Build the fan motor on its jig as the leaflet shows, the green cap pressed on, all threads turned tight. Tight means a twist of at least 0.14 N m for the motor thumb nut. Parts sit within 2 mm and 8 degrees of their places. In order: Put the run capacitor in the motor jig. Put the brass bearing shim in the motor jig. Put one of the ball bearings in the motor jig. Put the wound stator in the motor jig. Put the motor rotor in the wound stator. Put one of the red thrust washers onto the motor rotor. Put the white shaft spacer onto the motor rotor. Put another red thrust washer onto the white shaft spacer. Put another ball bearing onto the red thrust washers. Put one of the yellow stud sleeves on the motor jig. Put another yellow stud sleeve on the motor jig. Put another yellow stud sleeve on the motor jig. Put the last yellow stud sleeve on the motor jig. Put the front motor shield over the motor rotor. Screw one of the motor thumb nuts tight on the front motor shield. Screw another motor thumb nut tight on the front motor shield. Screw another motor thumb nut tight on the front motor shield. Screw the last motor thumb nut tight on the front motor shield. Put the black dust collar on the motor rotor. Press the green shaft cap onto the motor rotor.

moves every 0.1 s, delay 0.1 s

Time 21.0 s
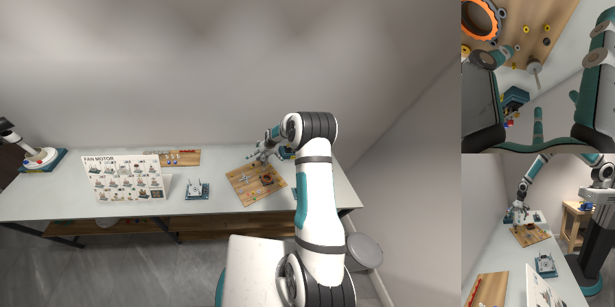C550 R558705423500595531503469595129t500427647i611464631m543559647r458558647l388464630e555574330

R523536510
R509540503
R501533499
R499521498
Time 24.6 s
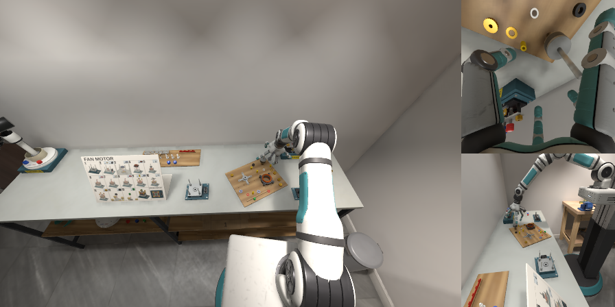C550 R573713431500595531492469595118t500434647i610464631m540555647r461554647l389464630e563586335

R500482492495465490500t500505500m493491500r507490500
R500485491495464491500t500504500m493490500r507490500
R500486490494465492500t500505500m493490500r507490500
R501487489494465492500t500507500m493490498r507490497
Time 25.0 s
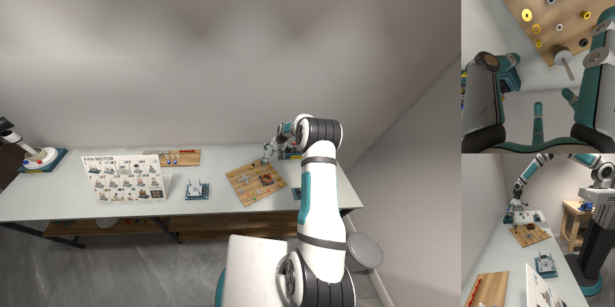C550 R573705427500597524442480579095t500441647i612463630m532544647r469543647l389464631e562580333

R501489488495464493500t500509500m493490494r507490493
R501492487495464494500t500510500m493490490r507490490
R501495487495464494500t500511497m494491489r506491489
R500502487495464495500t500511493m494492491r506492492
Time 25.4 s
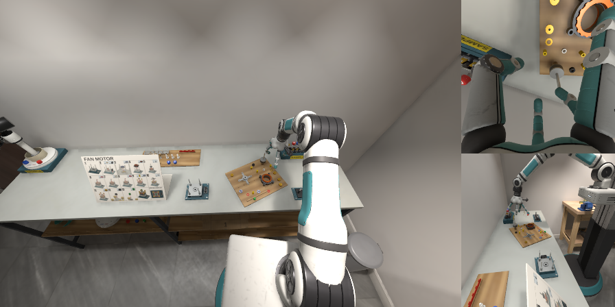C550 R573700423500599516408494539068t500451647i612463630m523532642r478531641l389464630e562577331

R500508488495464496500t500511489m494492495r506492495
R501512491495464496500t500511489m495493498r502497498
R501514493495464497500t500510492m498497499r502497499
R500516494495464498500t500509496m498497500r502497500
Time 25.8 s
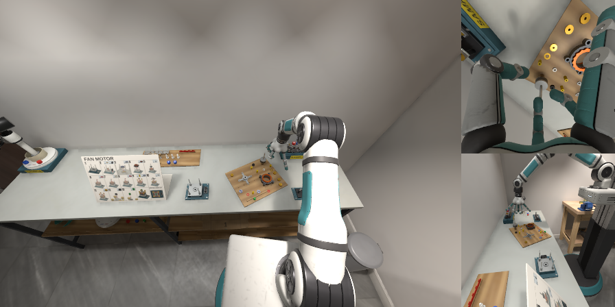C550 R573703418500600508401502485044t500465636i612463630m516522633r484522633l389464630e562579332

R500520494495465499500t500507499
R501528495496471499500t500498502m499498499r501499499
R501537495497479499500t500498500i499501501m497496497r502497497l501500500
R500542497499489500500t500496500i501500499m500499500r500499500l499500499
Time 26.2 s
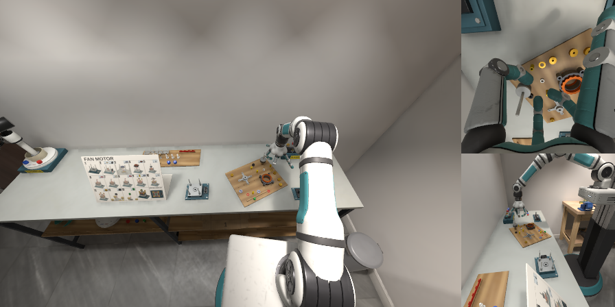C550 R573713416500600501421501439034t500473633i612463630m514520633r486520633l389464630e562587336

R500542498t500502499m500500501r500500501
R501532498t500505499
R501519498t500506498i501499499m498498499r502498499l498499498
R501507499t500502500i502499498m500501500r500501500l497499497
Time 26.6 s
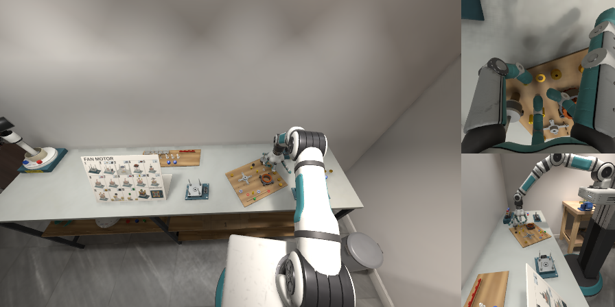C550 R573730415500600499427500432034t500473633i611464631m514519633r486519632l390465632e563599339

Rt500501500r500501500l496499496
Rr499501501
hold
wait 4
R499492496
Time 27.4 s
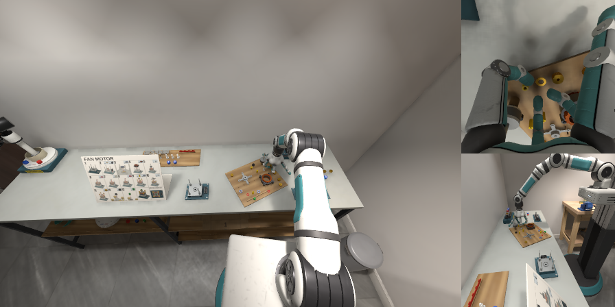C550 R573732415500600500427500432032t500476632i612463630m514519633r486520633l389464631e563601340

R498487494
R499495495
R500508497
R500509499
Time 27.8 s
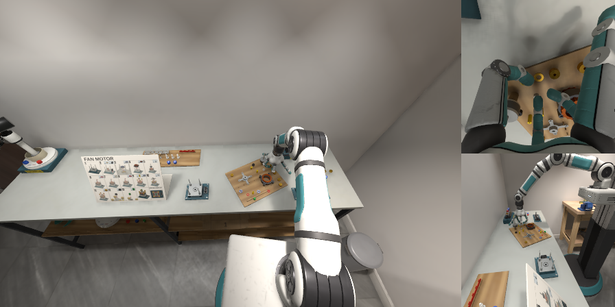C550 R572730414500600500427500432032t500476632i612463630m514519633r486520633l389464631e563597339

hold
hold
R501498498
hold
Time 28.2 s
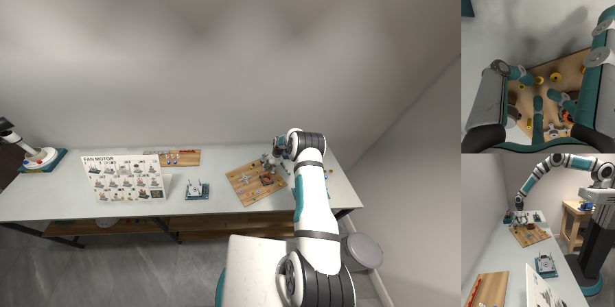C550 R572732413500600500427500432032t500476632i612463630m514519633r486520633l389464631e563599340

hold
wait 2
R501509499
R501517499
R501516498
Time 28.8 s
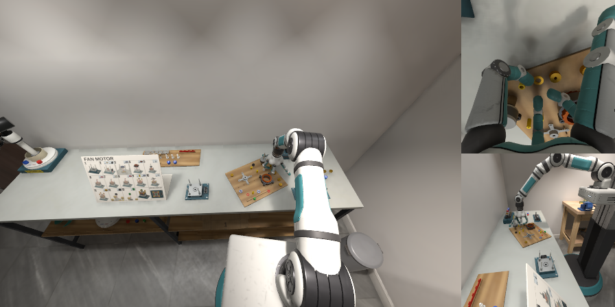C550 R572734414500600500427500432032t500476632i612463630m514519633r486520633l389464631e563600340

R501509499
R501504499
hold
hold
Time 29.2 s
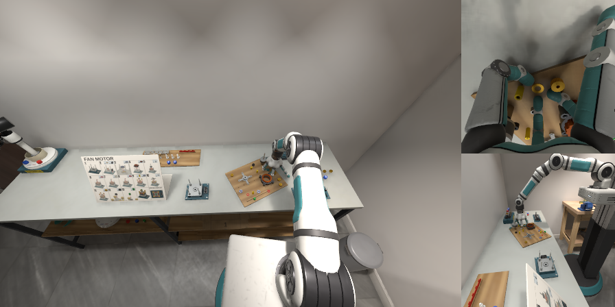C550 R573739413500600500427500432032t500476632i612463630m514519632r486519632l389464631e563605341

R501501499
R501502499
hold
Rt500500501m501500501
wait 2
Rt500503501m499497501r502498501l498499498
Rt500505500m498496500r503496500
Rm497496500
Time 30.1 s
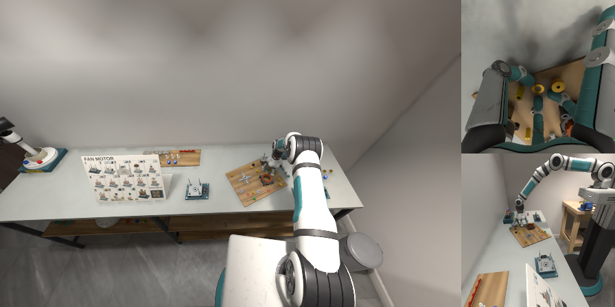C550 R573739414500600500427500432029t500478632i612463630m513518632r487519632l389464631e563605341

R500503498t500504500m497496500r503496500
Rt500504501m497497501r502497501
Rt500501500m499500500r500499500
Rt500504497i498501502m497497498r503496498l501500501
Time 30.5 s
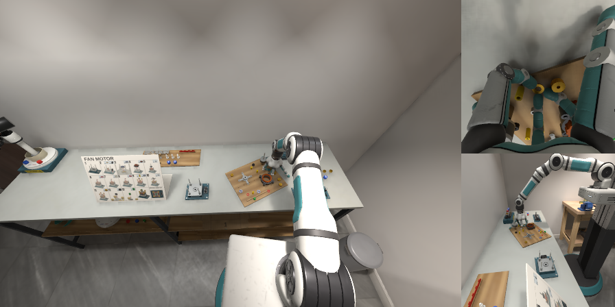C550 R573739414500600500427500432018t500484632i612463630m510514632r490514632l389464631e563605341

Rt500508494i495502505m495494495r505493495l504501504
Ri492503507m495493495l507502506
R501501499t500508495i492502506l508502506
Ri494502505
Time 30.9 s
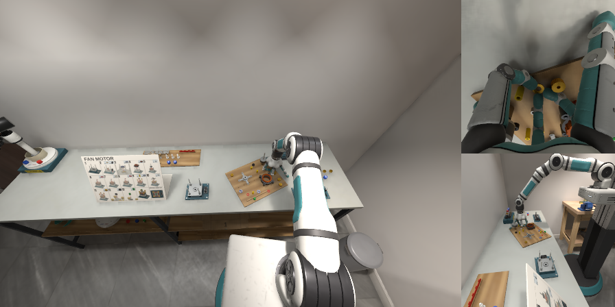C550 R573739414500600500427500432016t500484631i607465635m510513631r491513631l391465633e563605341

Ri494502505l507502506
Rt500508494i494502504r504493495
Ri496501503
hold
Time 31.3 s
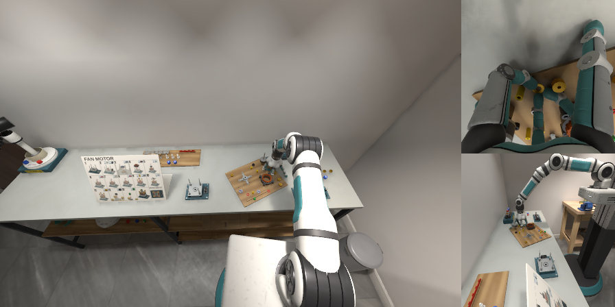C550 R573739414500600501427501432016t500484631i600468640m510513631r491513631l393465634e563605341

Ri497501502l507502505
Ri499500500
hold
Ri499501501
R501500497i495502503m494494495
R501496497
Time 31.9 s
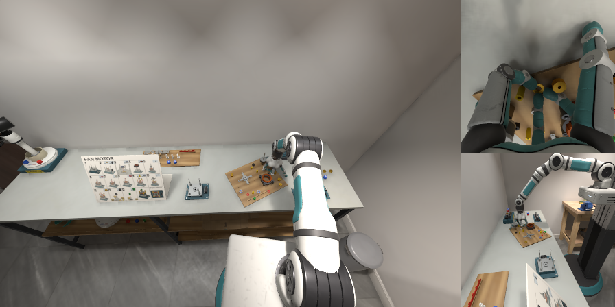C550 R573739414500600501427501432016t500484631i599468640m510513631r491513631l393465634e563605341

R501491497i499500501
R500479498i498501501l506502504
R500464499l506502504
R500452500i500500499l506502504
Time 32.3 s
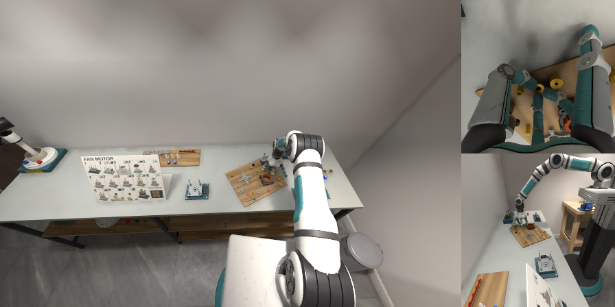C550 R573735413500600500427500432016t500484631i597469642m510513632r491513632l399467639e563601340

R501447498i499500500l507502504
R494449496i498501501
R483456493i495501502
R469469490l503501501
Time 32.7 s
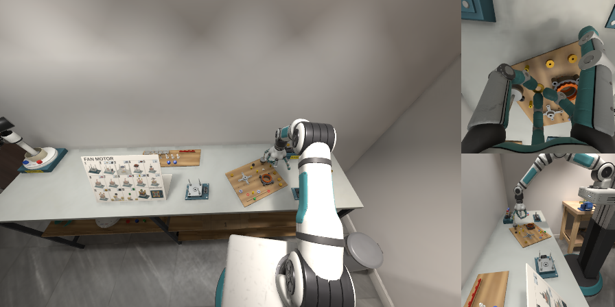C550 R572714413500600501427501432016t500484631i594469643m510513632r490513632l406469643e561585335

R457484486499501500500
R451495483499502500500i498501501l503501501
R450499483500502500500
R450500483500502501500
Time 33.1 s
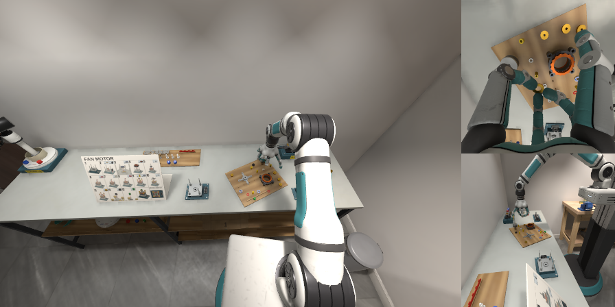C550 R554705408501600500426500433016t500484631i590471645m510513632r490513632l409470644e553575331

R451500483500503501500
R451500483500503500500
R450500483500503500500
R450500483500503501500
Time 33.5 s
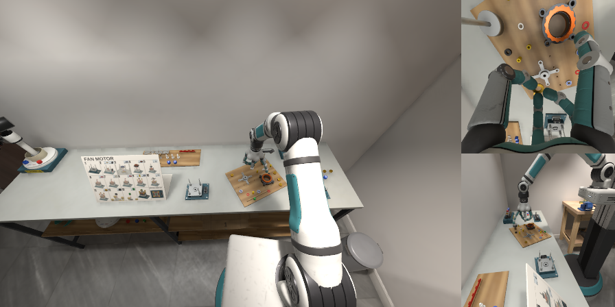C550 R533706400501600500423501436016t500484631i589471645m510513632r490513632l410471645e542571328

R451499482500503501500
R451499482500503501500
R450500483500504500500
R450500483500504500500
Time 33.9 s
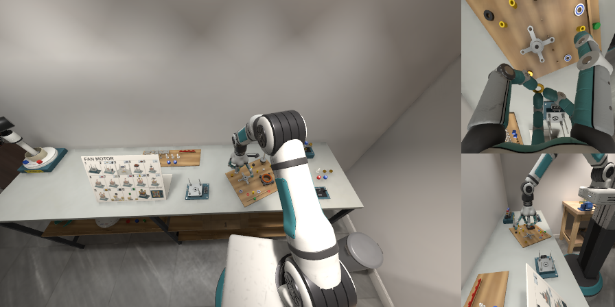C550 R511706393500600500420500440016t500484631i589471645m510513632r490513632l410471645e531570324

R451500483500503501500
R451500483500503501500
R451499483500503501500
R450499483500503500500
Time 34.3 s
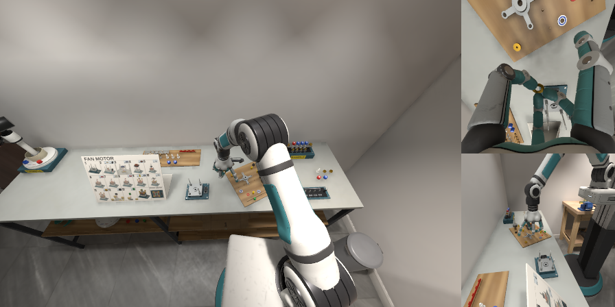C550 R489706386501600500417501444016t500484631i589471645m510513632r490513632l410471645e520571321

R451501483500503500500
R451504483500503501500
R452508483500502501500
R455515484500502501500
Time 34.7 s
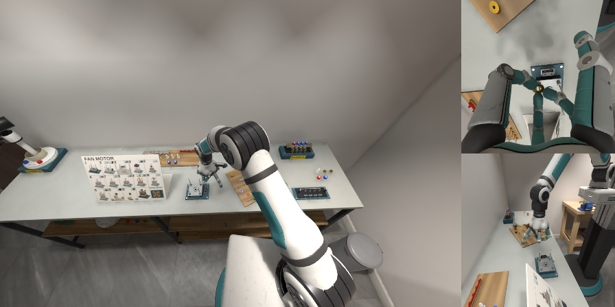C550 R467707379501600500414501448016t500484631i589471645m510513632r490513632l410471645e509574317

R459525486500502501500
R468532489
R479536492
R490532495
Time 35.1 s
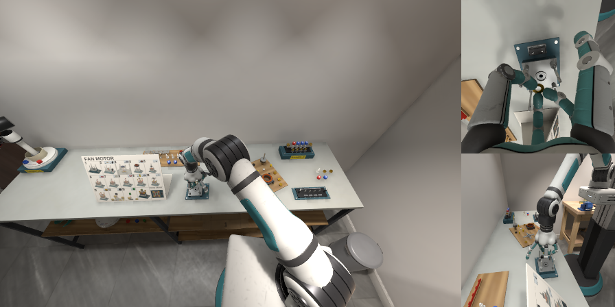C550 R449718373501600500413500450016t500484631i589471645m510513632r490513632l410471645e499586316

R498522498
R501511499
hold
hold
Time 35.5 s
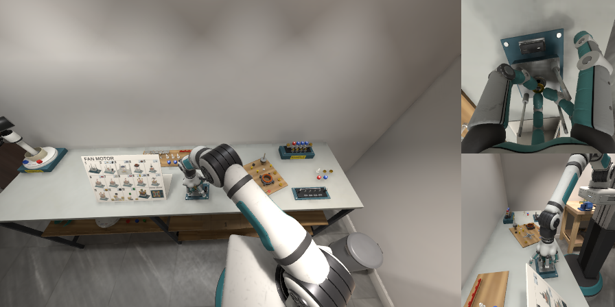C550 R446729372500600500413500450016t500484631i589471645m510513632r490513632l410471645e495594318

hold
R501499499
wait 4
R500501498
R500504498
R501506499
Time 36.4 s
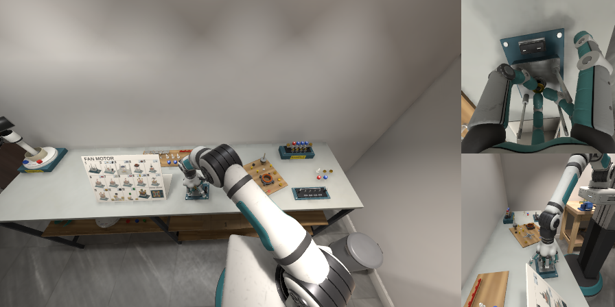C550 R446729372500600500413500450016t500484631i589471645m510513632r490513632l410471645e495595318

R501505499t500508495r505492494
hold
R501498499500500500500
hold
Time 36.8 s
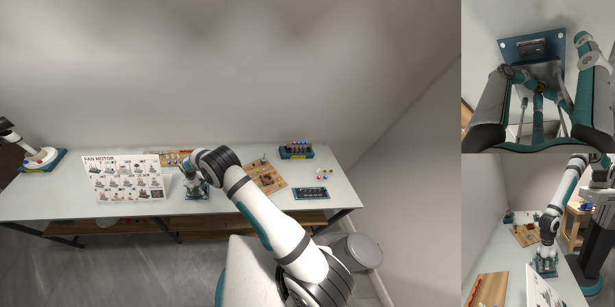C550 R446731372500600500413500450016t500484632i589471645m510513631r491513632l410471645e495596318

hold
Rt500507494m495495495r505494494
Rm495495496r504494495
Rt500505496m496497497r503496496
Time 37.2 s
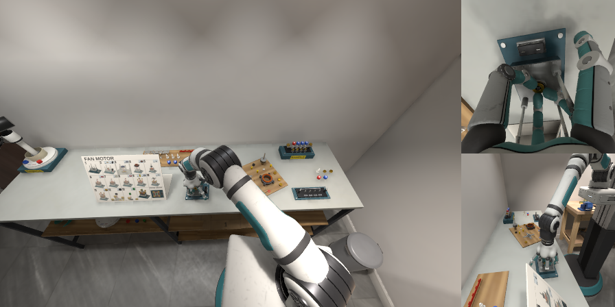C550 R446731372500600500413500450016t500484632i589471645m510513631r490513632l410471645e495596318

Rt500502499m499499499r501498499
Rt500499500m500500499r499500500
Rm501501500r499501500
Rt500498500
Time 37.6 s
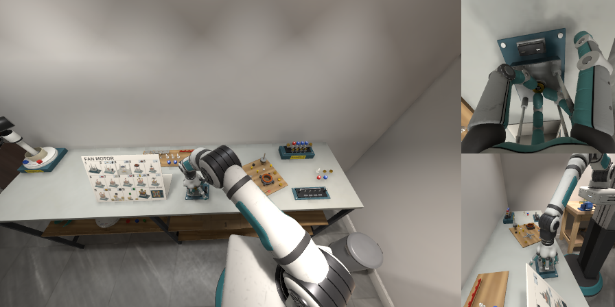C550 R446731372500600500413500450016t500484632i589471645m510513631r490513632l410471645e495596318

Rm501502500r499502500
Rt500496500m502503500r498503500
Rt500496500r499502500
Rt500496500
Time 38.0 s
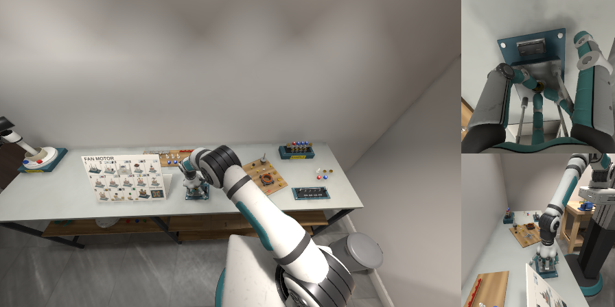C550 R446731372500600500413500450020t500482632i589471645m511514631r489514632l410471645e495596318

Rt500497501
hold
hold
R502482499t500496501i509497495m502503501r498503501l491497495
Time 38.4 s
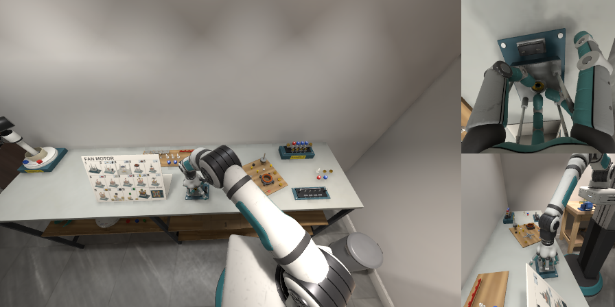C550 R446731372500600500413500450025t500478632i589471645m512516631r488516632l410471645e495596318

R506465499500501500500i513496492l484495491
R516456499500505500500t500498500i513496492l484495490
R527457498500510500500i512496492l486496490
R537464498500519500500t500501499i509497494l491497493
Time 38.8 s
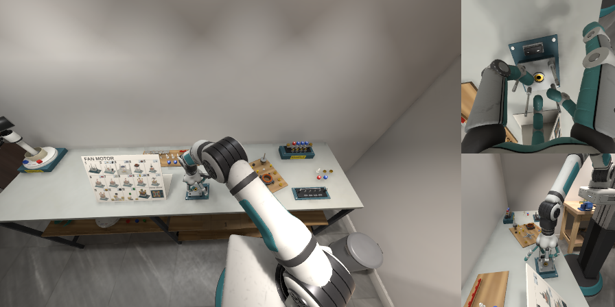C550 R451717372500600500411500455031t500475633i600468638m514519632r487518633l396466636e498586316

R545474498499527500500i507497495l493498494
R550484499499532499500t500501500i506498495
R550491499500534499500i505498495
R548496498500535500500
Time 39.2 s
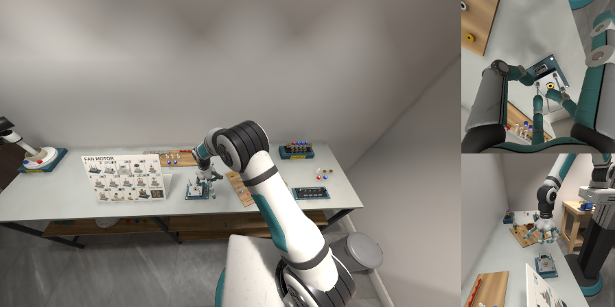C550 R470707372500600500400500495031t500476632i609464632m514519632r486518633l388464630e509571315

R547500497500536500500i503499498
R547502498500535499500
R547504498500535499500
R549509498500535500500
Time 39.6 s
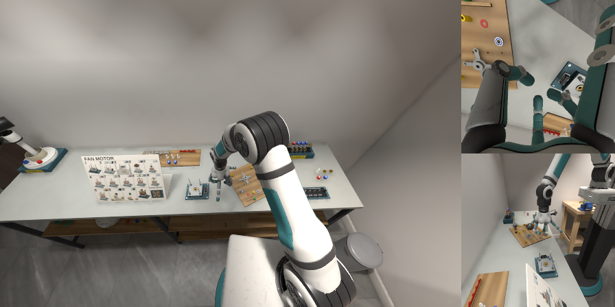C550 R490708372500600500412500547031t500476633i613463629m514519632r486518633l387464629e519565316

R550514498500534500500
R547522498500530500500
R541530498500524500500
R529536499500514499500
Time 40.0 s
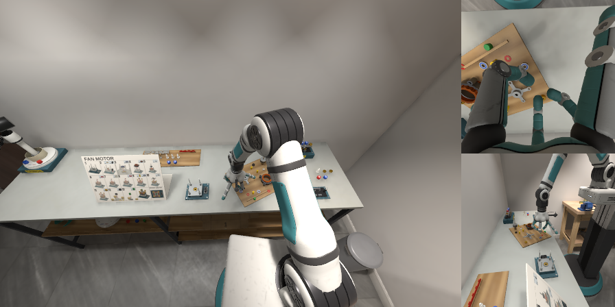C550 R510716372499600500444500583031t500476633i613463629m514519632r486518633l387464629e528565320

R517536499500505499500
R507528499
R503517498
R501507499
